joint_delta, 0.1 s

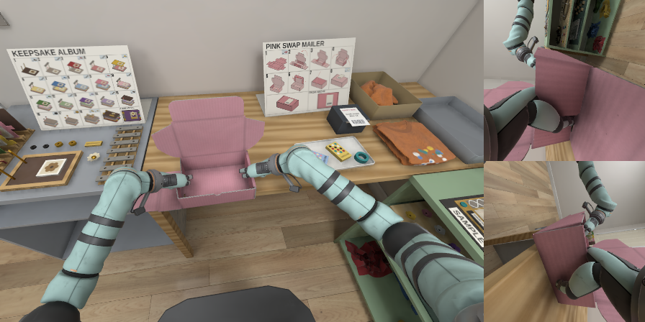R joints 33 36 -31 97 83 -59 -55, 520 -104 803, 51 13 -85, -5 99 12, 5, tips 11 34 102, 18 52 104, 3 52 104. L joints 24 21 -13 98 74 -73 -61, 524 121 796, 58 -8 -81, 1 100 -9, 0, tips 13 -35 104, 17 -44 104, 3 -44 105. Torso joints 232. Base. Head -8 43. Camera 140 -12 1351, 62 -10 -78, -14 -99 2

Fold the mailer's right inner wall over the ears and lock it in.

R492489497484484516471495t503504499i500501500m500497499 L501499499494501502494500t503466479i498522487m501514491 T498 B500500500
